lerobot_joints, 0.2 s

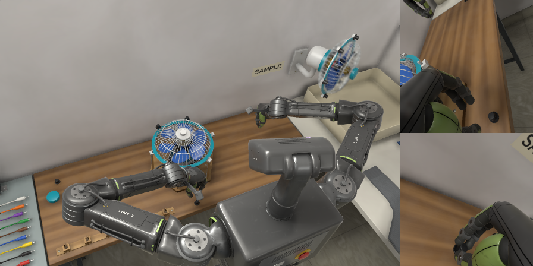R joints 103 59 -115 109 53 -65 83, 523 -307 115, 0 -1 -100, 94 -35 0, 5, tips 15 35 124, 24 54 126, 6 57 125, -9 40 60, -21 40 54. L joints 96 50 -114 133 62 -39 28, 337 75 88, 0 0 -100, -41 91 0, 28, tips 15 -25 124, 24 -68 125, 6 -68 125, -10 -40 66, -21 -39 60. Torso joints 399. Base. Camera -281 403 1222, 58 -31 -76, -41 -91 6
{"right_j1.pos": 103.0, "right_j2.pos": 58.8, "right_j3.pos": -115.5, "right_j4.pos": 109.2, "right_j5.pos": 53.0, "right_j6.pos": -65.3, "right_j7.pos": 82.9, "right_grip.pos": 6, "right_thumb_x.pos": 14.7, "right_thumb_y.pos": 35.0, "right_thumb_z.pos": 124.3, "right_index_x.pos": 23.9, "right_index_y.pos": 54.1, "right_index_z.pos": 125.5, "right_middle_x.pos": 6.1, "right_middle_y.pos": 56.5, "right_middle_z.pos": 125.2, "right_ring_x.pos": -9.5, "right_ring_y.pos": 39.9, "right_ring_z.pos": 59.8, "right_little_x.pos": -21.1, "right_little_y.pos": 39.7, "right_little_z.pos": 54.2, "left_j1.pos": 95.8, "left_j2.pos": 50.4, "left_j3.pos": -113.9, "left_j4.pos": 133.1, "left_j5.pos": 62.3, "left_j6.pos": -39.0, "left_j7.pos": 27.5, "left_grip.pos": 29, "left_thumb_x.pos": 15.4, "left_thumb_y.pos": -25.1, "left_thumb_z.pos": 124.5, "left_index_x.pos": 24.0, "left_index_y.pos": -68.3, "left_index_z.pos": 124.8, "left_middle_x.pos": 6.1, "left_middle_y.pos": -68.2, "left_middle_z.pos": 125.4, "left_ring_x.pos": -9.8, "left_ring_y.pos": -40.4, "left_ring_z.pos": 65.9, "left_little_x.pos": -21.0, "left_little_y.pos": -39.2, "left_little_z.pos": 59.5, "t1.pos": 399.3, "forward.pos": 0.0, "left.pos": 0.0, "turn_left.pos": 0.0}

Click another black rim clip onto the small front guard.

{"right_j1.pos": 104.2, "right_j2.pos": 53.1, "right_j3.pos": -112.9, "right_j4.pos": 111.0, "right_j5.pos": 55.8, "right_j6.pos": -67.5, "right_j7.pos": 82.8, "right_grip.pos": 0, "right_thumb_x.pos": 16.2, "right_thumb_y.pos": 45.2, "right_thumb_z.pos": 121.4, "right_index_x.pos": 22.2, "right_index_y.pos": 49.1, "right_index_z.pos": 123.5, "right_middle_x.pos": 5.9, "right_middle_y.pos": 51.9, "right_middle_z.pos": 123.0, "right_ring_x.pos": -9.5, "right_ring_y.pos": 40.5, "right_ring_z.pos": 58.0, "right_little_x.pos": -20.8, "right_little_y.pos": 40.0, "right_little_z.pos": 52.8, "left_j1.pos": 88.0, "left_j2.pos": 47.8, "left_j3.pos": -115.0, "left_j4.pos": 130.5, "left_j5.pos": 51.9, "left_j6.pos": -37.4, "left_j7.pos": 31.0, "left_grip.pos": 29, "left_thumb_x.pos": 15.5, "left_thumb_y.pos": -24.6, "left_thumb_z.pos": 124.5, "left_index_x.pos": 24.5, "left_index_y.pos": -68.7, "left_index_z.pos": 124.8, "left_middle_x.pos": 6.1, "left_middle_y.pos": -67.7, "left_middle_z.pos": 124.8, "left_ring_x.pos": -9.9, "left_ring_y.pos": -40.5, "left_ring_z.pos": 65.2, "left_little_x.pos": -21.6, "left_little_y.pos": -39.3, "left_little_z.pos": 59.1, "t1.pos": 402.4, "forward.pos": -0.1, "left.pos": -0.1, "turn_left.pos": 0.0}
